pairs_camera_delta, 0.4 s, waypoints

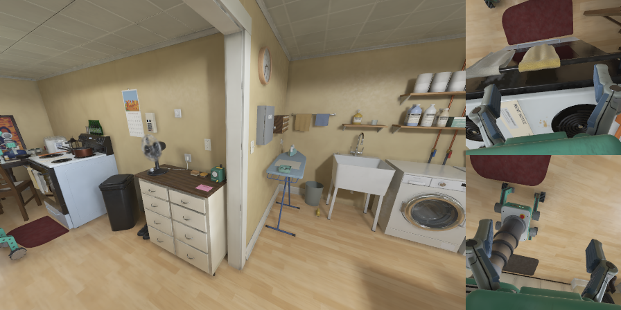R -2273 79 1523, 1 96 28, 92 10 -37, 116. L -2578 -14 1830, 0 96 27, -92 -10 37, 116. Base. Camera 1519, 0 -96 -28

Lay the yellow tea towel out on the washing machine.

R: position x=+1 y=+0 z=+0 rotation rx=+0.0 ry=+0.0 rz=+0.1 | L: position x=+1 y=+0 z=+0 rotation rx=+0.1 ry=+0.0 rz=+0.1 | base forward=+5 left=+34 turn_left=-3.4
